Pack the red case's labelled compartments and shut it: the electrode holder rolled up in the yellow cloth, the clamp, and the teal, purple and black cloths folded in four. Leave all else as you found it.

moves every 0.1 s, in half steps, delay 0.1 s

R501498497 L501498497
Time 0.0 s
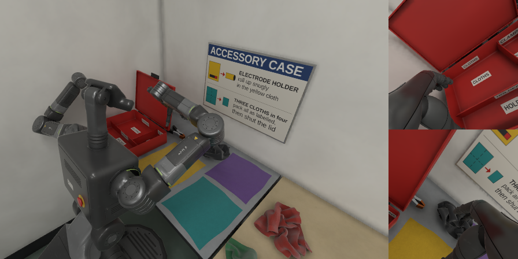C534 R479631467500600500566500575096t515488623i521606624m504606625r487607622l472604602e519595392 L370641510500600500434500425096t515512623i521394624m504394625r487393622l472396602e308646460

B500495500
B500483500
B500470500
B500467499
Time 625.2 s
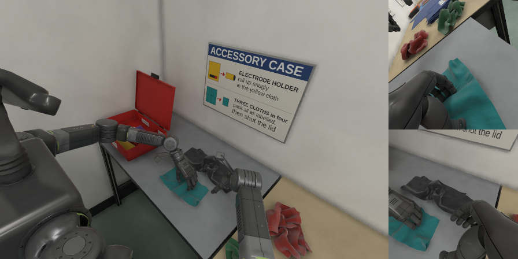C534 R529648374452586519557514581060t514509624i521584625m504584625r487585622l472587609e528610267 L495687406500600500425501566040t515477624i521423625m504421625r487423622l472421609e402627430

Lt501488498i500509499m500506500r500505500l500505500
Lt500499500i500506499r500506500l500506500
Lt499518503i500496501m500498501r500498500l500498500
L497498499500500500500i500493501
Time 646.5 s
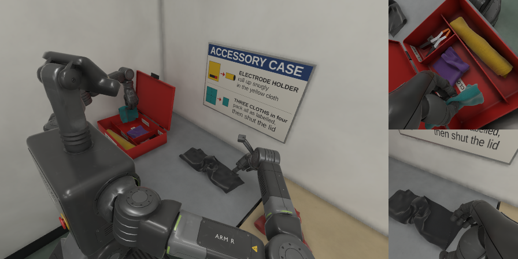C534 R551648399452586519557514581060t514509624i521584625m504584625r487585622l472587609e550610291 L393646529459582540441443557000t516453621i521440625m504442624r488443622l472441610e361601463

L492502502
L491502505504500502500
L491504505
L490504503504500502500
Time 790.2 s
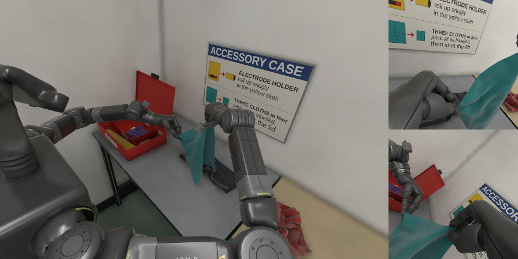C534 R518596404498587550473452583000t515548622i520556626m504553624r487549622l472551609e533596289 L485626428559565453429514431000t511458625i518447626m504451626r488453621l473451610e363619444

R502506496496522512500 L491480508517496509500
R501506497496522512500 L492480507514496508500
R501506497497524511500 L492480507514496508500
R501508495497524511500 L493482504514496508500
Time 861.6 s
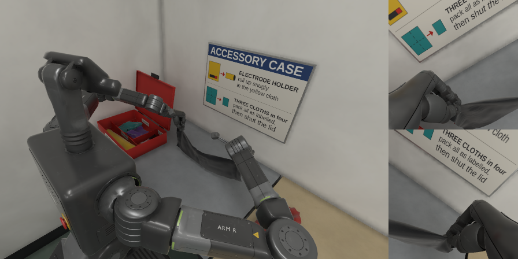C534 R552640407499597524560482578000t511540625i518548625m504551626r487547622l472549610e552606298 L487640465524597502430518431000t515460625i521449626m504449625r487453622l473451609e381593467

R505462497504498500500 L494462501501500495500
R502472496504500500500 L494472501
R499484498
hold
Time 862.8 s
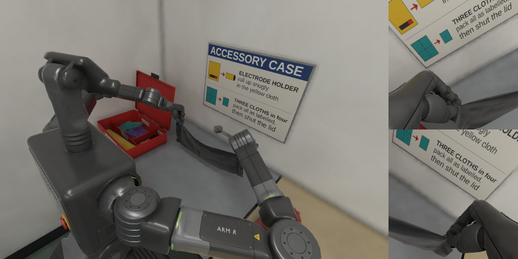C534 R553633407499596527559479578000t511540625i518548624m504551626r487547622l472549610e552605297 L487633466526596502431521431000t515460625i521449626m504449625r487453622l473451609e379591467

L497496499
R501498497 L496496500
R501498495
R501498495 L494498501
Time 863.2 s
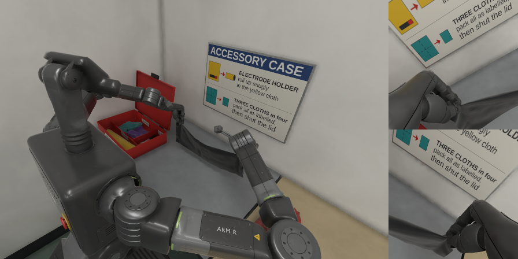C534 R554633407499596527559479578000t511540625i518548624m504551626r487547622l472549610e552605297 L486632466526596502431521431000t515460625i521449626m504449625r487453622l473451609e379591467

R502496496 L495498503
R502496496 L493498504
R502498496 L493498504
R501498495 L494498501499500498500
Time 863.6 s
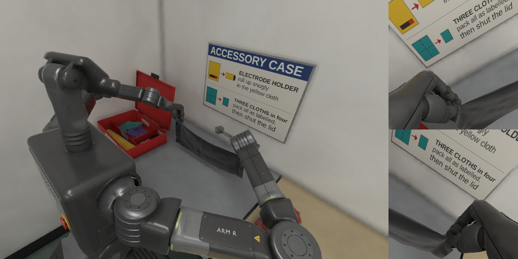C534 R555633406499596527559479578000t511540625i518548624m504551626r487547622l472549610e552605296 L485632467526596502431521431000t515460625i521449626m504449625r487453622l473451609e378592467

R501498495 L494498501
R501498495 L494498501
R502498496 L495498503e495490499
R502498496 L495498503e495492499
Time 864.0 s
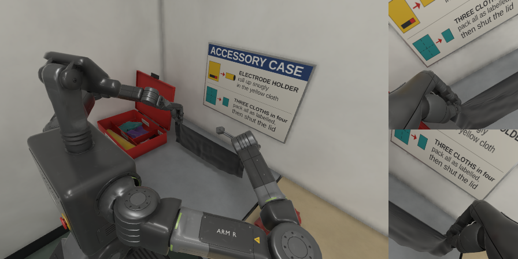C534 R555633405499596527559479578000t511540625i518548624m504551626r487547622l472549610e552605295 L485633467527596502431521431000t515460625i521449626m504449625r487453622l473451609e377591466

R497498499 L499496498e503508501
Le505510501
hold
hold
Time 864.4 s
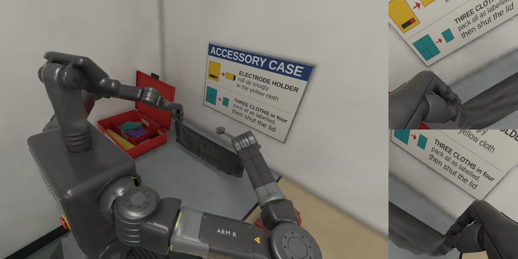C534 R555633405499596527559479578000t511540625i518548624m504551626r487547622l472549610e552605296 L485632467527596502431521431000t515460625i521449626m504449625r487453622l473451609e377592466

hold
hold
L499498498
R502504503 L502506503
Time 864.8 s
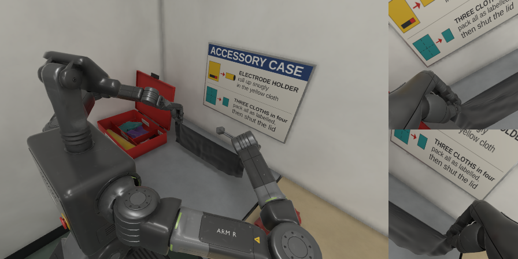C534 R555633405499596527559479578000t511540625i518548624m504551626r487547622l472549610e552605296 L485632467527596502431521431000t515460625i521449626m504449625r487453622l473451609e377592466

R505512509 L505514509
R510522513 L510522513
R515528517 L514528515
R516532518 L516534518502502499500
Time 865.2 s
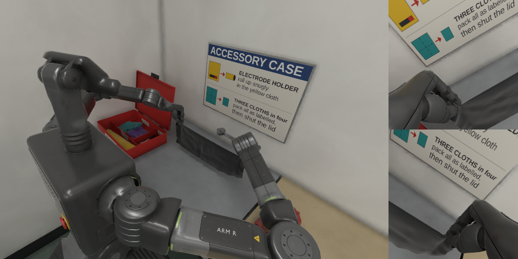C534 R557636407498596527559480578000t511540625i518548624m504551626r487547622l472549610e552606297 L486635469527596502431521431000t515460625i521449626m504449625r487453622l473451609e378593467

R517536520 L517538520
R515536521 L517536520
R517536520 L516538518
R514536515502500499500 L512538516502500499500
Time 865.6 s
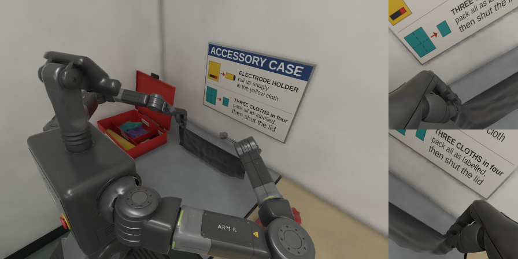C534 R560644411498596526559480578000t511540625i518548624m504551626r487547622l472549610e552609301 L490643473527596502430521431000t515460625i521449626m504449625r487453622l473451609e381597467

R508540509503500498500 L508540509503500498500e510516501
R500542500506500494500 L500542500505500497500
R493542492508500493500 L494542494506500494500
R486542485508500493500 L486542488506500491500
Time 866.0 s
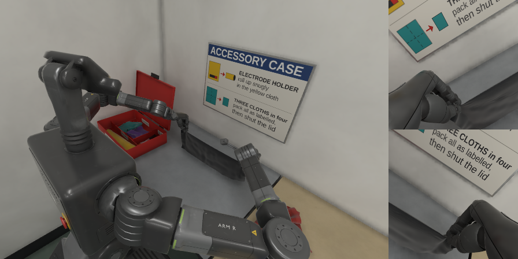C534 R563653414501596529559476577000t511540625i518548624m504551626r487547622l472549610e552614301 L492653475528596504431524432000t515460625i521449626m504449625r487453622l473451609e383603468

R482540483507500496500 L482540483506500491500
R479536477507500496500 L479538477506500494500
R477532474507500496500 L477534474506500494500
R474530472507500496500 L474530472506500494500
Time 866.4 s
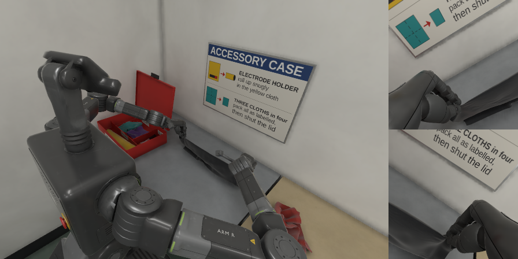C534 R559662410504594534558470576000t511540625i518548624m504551626r487547622l472549610e550619295 L489662472533594509432530433000t515460625i521449626m504449625r487453622l473451609e379610467

R472532470506500494500 L472532470504500495500e481522495
R474532469506500494500 L472532470504500495500e481522495
R474532472505500497500 L474532472504500495500e484524493
R474530472505500497500 L474532472504500495500
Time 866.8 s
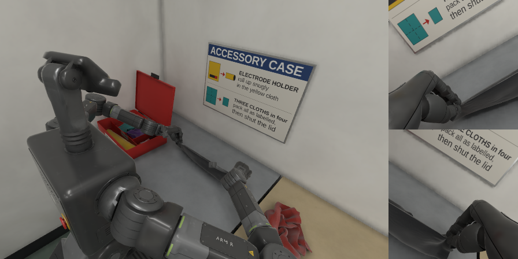C534 R554669404507592538557465575000t511539625i518547624m504551626r487547622l472549610e548622289 L484669466537592512433535435000t515460625i521449626m504449625r487453622l473451609e375615466

R472530470505500497500 L474532472505500497500
R474530469505500497500e490508476 L472532470505500497500
R474530469504500495500e490506476 L471530468504500495500
R472528470504500495500 L471528468504500495500
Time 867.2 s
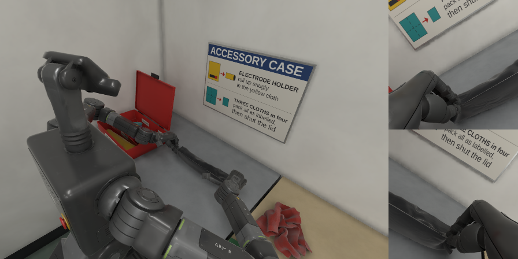C534 R549675398509591541556461573000t511539625i518547624m504551626r487547622l472549610e545624284 L479676460539591515434539436000t515460625i521449626m504449625r487453622l473451609e371621464

R472524470505500497500 L472526470504500495500
R472524470503500498500 L472524470
R475520471503500498500 L474520472503500498500
R479514477 L479514477
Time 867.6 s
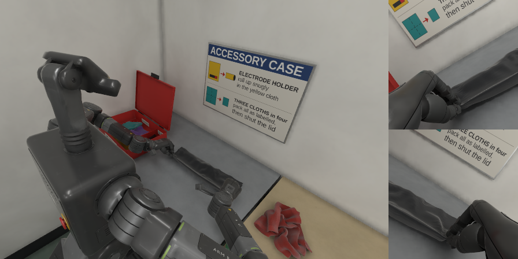C534 R543681392512589544555458572000t511539625i518547624m504551626r487547622l472549610e543626279 L473681454542589517436543437000t515460625i521449626m504449625r487453622l473451609e368626462

R485510483502500499500 L484512482502500499500e496506498
R492504491
hold
L500498500
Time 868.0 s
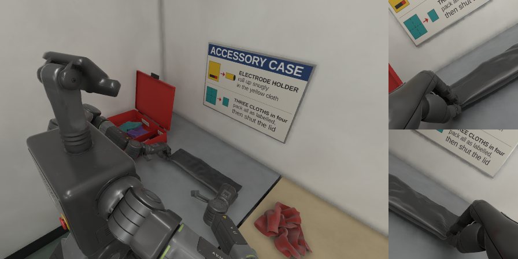C534 R541683389512589545554456572000t511539625i518547624m504551626r487547622l472549610e542626277 L471683451543589518436544437000t515460625i521449626m504449625r487453622l473451609e367627461

hold
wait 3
R501500502 L499500503
hold
hold
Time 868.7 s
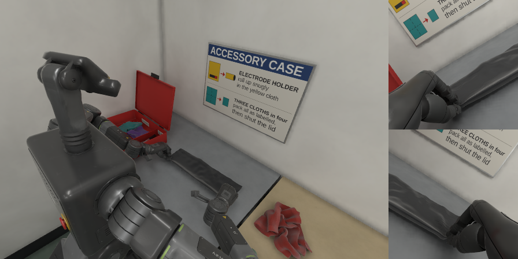C534 R541683389512589545554456572000t511539625i518547624m504551626r487547622l472549610e542626277 L471683451543589518436544437000t515460625i521449626m504449625r488453622l473451609e367627461

L500500500
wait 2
R500496500 L500496500t503474489
R500494500t506523491i502490496m500494497r500501500l500501500 L500494500t503478491i499512495m500504498r500498500l500498500
R499492498t505509496i502499499m500501498r500507500l499506500 L497492499t501492496i499502498m500498499r500492500l498493501
R499492498t503504499i502505501m500501499r500506500l499505500 L497492499t500498499i499499499m500498500r500493500l499495500
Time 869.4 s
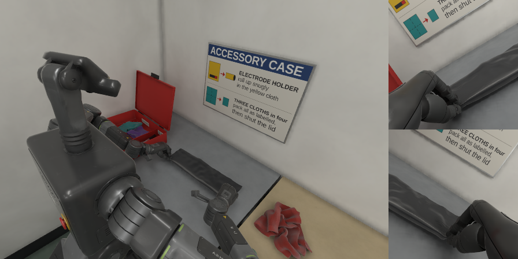C534 R541683389512589545554456572000t512539625i519547624m504551626r488547622l472550610e542626277 L471683451543589518436544437000t515460625i522449626m504449625r488453622l473451609e367627461

R499492498t503496499i500508500m500507500r500508500l500509500 L497492499t500506500i499490501m500492501r500492500l500491500
R499492498t504501499i501513502m500503500r500502500l501503500 L497492499t501504500i499496499m500495501r500496500l500495500
R499492498t505496500i500515499m500507501r500506500l500506500 L499492498t501509500i500492499m500491501r500492500l500493500
R497494499t502498500i500507500m500502500r500503500l501503500 L499494498t500502500i500500499m500498500r500497500l500497500
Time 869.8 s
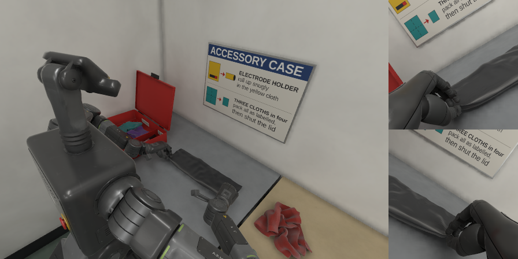C534 R541681389512589545554456572003t514537624i521553625m504556625r487555622l472558610e542626277 L470681451543589518436544437006t515463624i521442626m504443625r488444622l472442609e367626461

R496494498t500493500i500506500m500507500r500508500l500507500 L499494498t500506500i500495500m500495500r500493500l500493500
R496492498t499489500i500507500m500510500r500511500l501510500 L497492499t500503500i500498500m500498500r500497500l501496500
R501488497497500502500t499485500i500513500m500514500r500511500l501511500 L494484501498500504500t500508500i500492500m500492500r500492500l500491500
R502482496493500504500t499486500i500513500m500514500r500513500l500512500 L492478502494500509500t500502500i500498500m500498500r500498500l500498500
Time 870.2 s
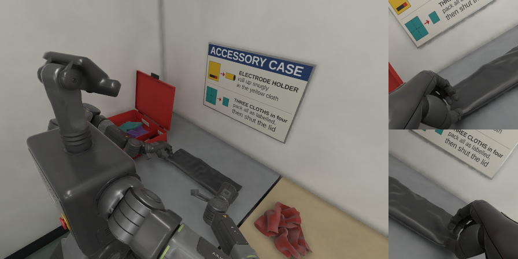C534 R541680388512589545554457572022t515528624i521566625m504566625r487566622l472567610e542624276 L470680450542589518436544437017t515469624i521437625m504437625r487437622l472435609e366625461

R504474495488500507500t500491500m500509500r500510500l500510500 L490466506488502514500t500506500i500494500m500494500r500494500l500494500
R504468495486500511500 L489460509485504518500t500502500i500498500m500498500r500498500l500498500
R502464496484500512500 L491456512485506521500t500508500i500493500m500493500r500492500l500492500
R499462498484500512500i500499500m500499500 L496458512485512521500t500502500i500498500m500498500r500498500l500498500
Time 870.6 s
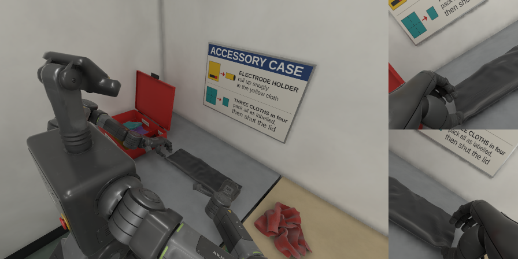C534 R541675387506593537557466575045t515517624i521577625m504577625r487577622l473578610e543619276 L468673451533594510430531435027t515474624i521432625m504432625r487431622l472429609e364616463

R496462505485500514500i500499500m500499500 L500460516485516518500t500507500i500494500m500494500r500494500l500494500
R492462510484500516500t500501500r500499500 L506464517484520516500t500502500i500498500m500498500r500498500l501498500e499446505
R487462517484500516500 L510466520484522516500t500507500i500493500m500493500r500493500l500493500
R485464521484498516500r500498500l500499500 L511468519484522516500t500502500i500498500m500498500r500498500l500498500
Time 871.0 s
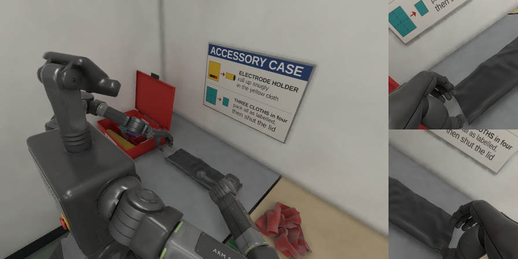C534 R540668387498596528559479578044t515517624i521576625m504576625r487577622l473579610e545617278 L467667454522598498421516441038t515480624i521427625m504426625r487426622l472424609e363608464

R485464521485498518500t500505500i500498500m500499500e517490539 L510468517484522516500t500507500i500494500m500494500r500494500l500494500
R485464521485500518500t500501500e518486541 L510468517486522515500t500502500i500498500m500499500r500498500l500499500
R484466519486500515500t500504500i500498500m500499500 L509470515485520514500t500507500i500493500m500493500r500493500l500494500
R485470518488500514500t499500500i499500500 L508474514487518513500t500502500i500498500m500498500r500498500l500499500
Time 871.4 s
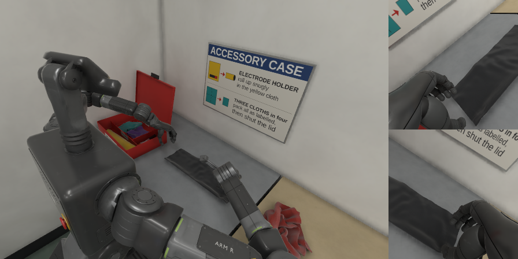C534 R537661391486597517561495579040t515520624i521575625m504575625r487576622l472578610e548615286 L469660457509599486412501453049t515485624i521421625m504421626r487421622l472419609e366600465

R488474514490500511500t500499500i500500501l500499500 L506478510490516511500t500507500i500494500m500494500r500494500l500494500
R490480511494500509500i500501500 L504482507492512507500t500508500i500492500m500492500r500492500l500493499
R493488504i501500500 L502488503496506505500i500493500
L500494500
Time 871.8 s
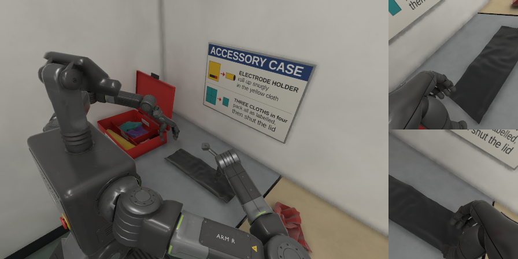C534 R534656394478597510560506580040t515520624i521575626m504575625r487575622l472577610e551614293 L471656460499597477407491464062t515492624i521415625m504415626r487414622l472412609e370597466

R499498498500500500500 L499498498500500500500
Ll500499500
Ri499500500
hold
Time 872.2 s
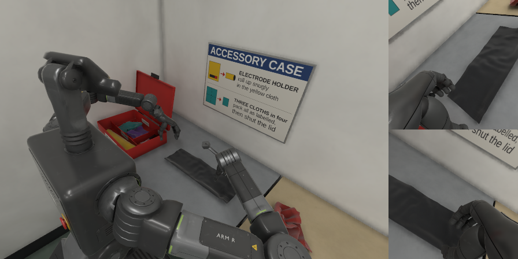C534 R534655395477597509560507579041t515519624i521575625m504575625r487575622l472577610e551614294 L471655460498597477407490464070t515496624i521411625m504411626r487410622l472408608e371597466

L498498497
hold
hold
hold
L502496499502506499500
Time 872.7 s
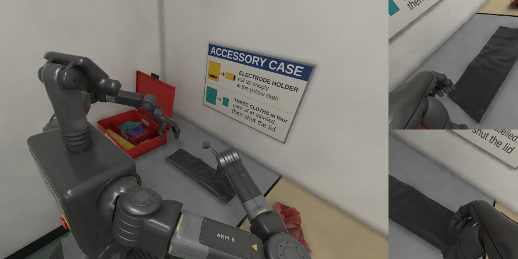C534 R534655395477597509560507579041t515519624i521575625m504575625r487575622l472577610e551614294 L471655460498597477407490464070t515496624i521411625m504411626r487410622l472408608e371597466

L504496500504512500500i500499500
L509494499505518501500
L514494501507522500500t500501500i500499500m500499500l501499500
L517494501509524499500
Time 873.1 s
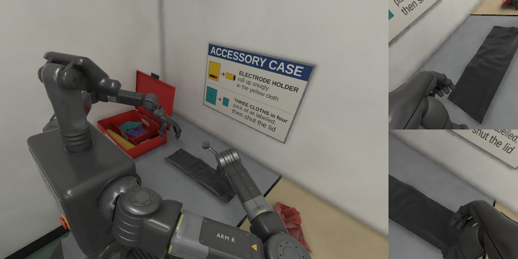C534 R534655395477597509560507579041t515519624i521575625m504575625r487575622l472577610e551614294 L472655460496598480404490473070t515496624i521410625m504411626r487410622l472408608e372597466

L517494501509526499500i500499500r500499500
L516494500509528499500
L516494500509528499500t500501500m500499500l499498499e523494503
L516494500509528499500
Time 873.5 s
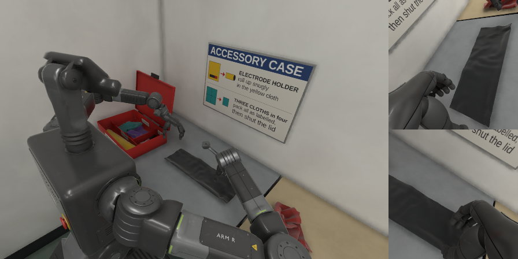C534 R534655395477597509560507579041t515519624i521575625m504575625r487575622l472577610e551614294 L476654461493599488400492494072t515497624i521410625m504410626r487409622l473409609e378597467

L517494501509528499500i500499500r500499500
L517494501509528499500
L517494501509528499500t500501500m500499500l499496499
L516494500509528499500
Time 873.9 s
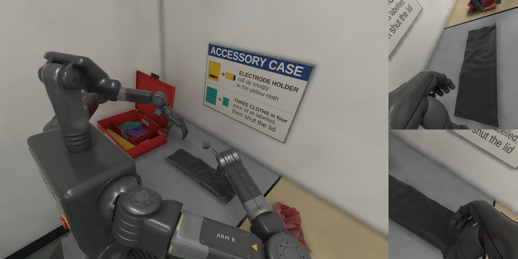C534 R534655395477597509560507579041t515519624i521575625m504575625r487575622l472577610e551614294 L480653462491600496401492514073t515497624i521409625m504409626r487408622l473410609e383597468

L515494498509528499500t500501500i500499500r500499500l500496498
L516496495506528499500l500497499
L517500494504528500500t500502500i500499500m500499500r500498500
L520502490502530499500i500499500
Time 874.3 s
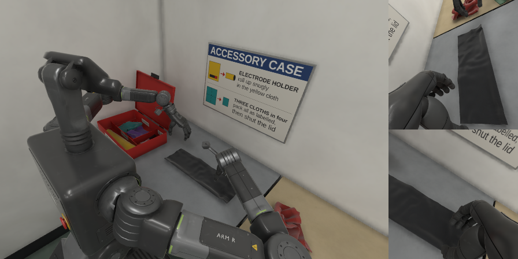C534 R534655395477597509560507579041t515519624i521575625m504575625r487575622l472577610e551614294 L483653461492600502405491531075t515498624i521408625m504408626r487408622l473408608e387598468

L521502488500530500500i500499500m500498500l500498499
L521504488500528500500i500499500e538502498
L519504489500528500500t500501500i500499500r500499500
L517504490500528500500i500499500
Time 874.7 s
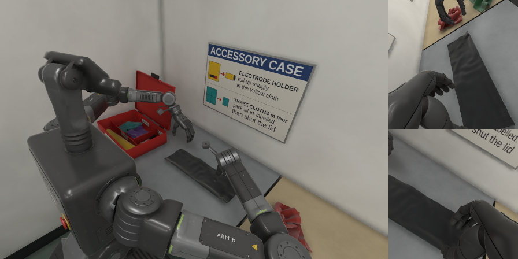C534 R534655395477597509560507579041t515519624i521575625m504575625r487575622l472577610e551614294 L489654459492600505415491552078t514500624i521407625m504406626r487406622l473407608e396599467

L516504488500526500500i500499500l499497499
L513502490500520500500
L508500493500514500500
L502498496500508500500
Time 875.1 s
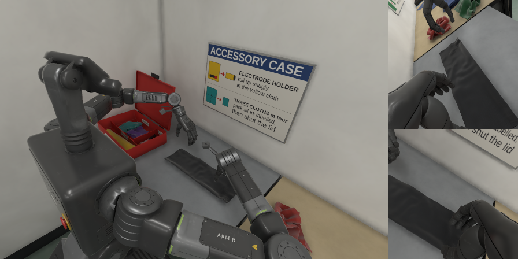C534 R534655395477597509560507579041t515519624i521575625m504575625r487575622l472577610e551614294 L492655457493600506424491565079t514501624i521406625m504406626r487406622l472405607e402601467

hold
hold
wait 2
R490502506499500498500i500499500m500499500r500499500
R479506515500500496500m500501500l500499500
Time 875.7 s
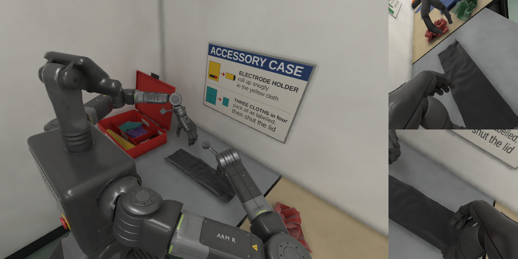C534 R534655395477597509560507579041t515519624i521575625m504575625r487575622l472577610e551614294 L492655457493600506425491566079t514501624i521406625m504406626r487406622l472404607e403601467

R468512524499500494500t500505500i500497500m500499500r500499500
R460516531498502492500t500501500i500499500m500501500r500499500
R453520535497502490500t500505500i500498500m500498500r500499500l500499500
R451522539497502490500t500499500i501500500m500498500r500498500
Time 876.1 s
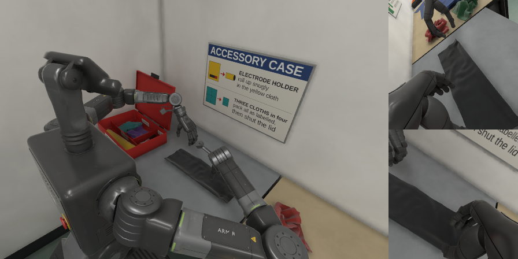C534 R527659400481598508561505579037t515521624i521572625m504575625r487574622l472576610e552618305 L492655457493600506425491566079t514501624i521406625m504406626r487406622l472404607e403601467

R451522539498502489500r500499500l500499500
R451522539498502489500t500499500i500499500m500498500r500499500 L499498498
R450522537498500489500i500499500l500499500e490518576
R451524539498502492500m500501500r500499500l500499500e487516575
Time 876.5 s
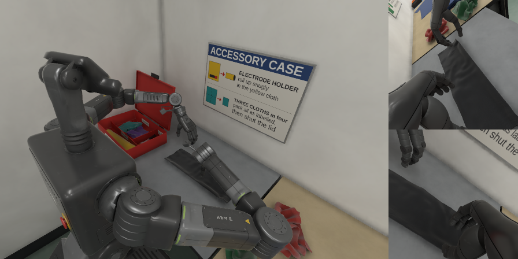C534 R519663407488599507562503578036t515521624i521572625m504572625r488573622l472575610e551622317 L492655457493600506425491566079t514501624i521406625m504406626r487406622l472404607e403601467

R454526537497502490500t500501500m500499500
R456532536496502489500
R461538533494504490500m500499500
R464542529494506490500
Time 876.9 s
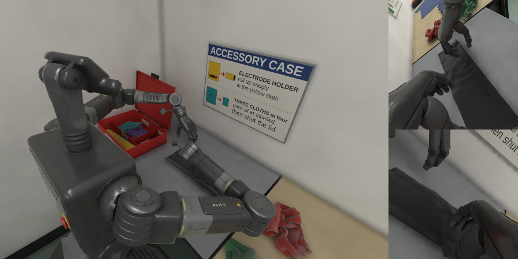C534 R509670416496600504564500577034t515522625i521571625m504571625r488572622l472575610e546627336 L492655457493600506425491566079t514501624i521406625m504406626r487406622l472404607e403601467

R471544522495504491500
R480544517 L499498498
R491538508
R497530502500500500500e495508503
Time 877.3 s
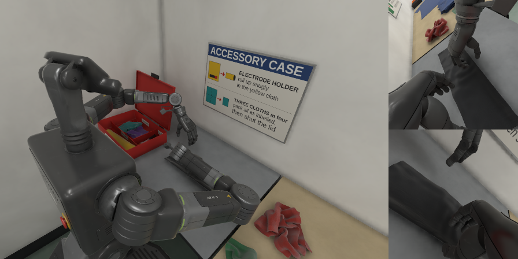C534 R504679421500600500566500576034t515522625i521571625m504571625r488572622l472575610e542632343 L492655457493600506425491566079t514501624i521406625m504406626r487406622l472404607e403601467

hold
R501504497
hold
hold
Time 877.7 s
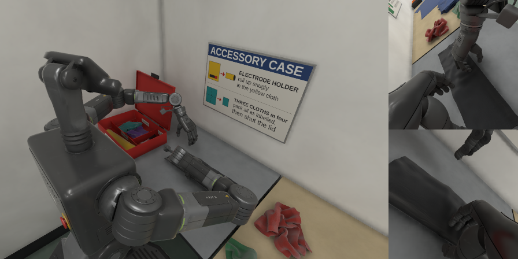C534 R504683421500600500566500576034t515522625i521571625m504571625r488572622l472575610e541633343 L492655457493600506425491566079t514501624i521406625m504406626r487406622l472404607e403601467

hold
R499502498
R500508500
R499514498
R499516498
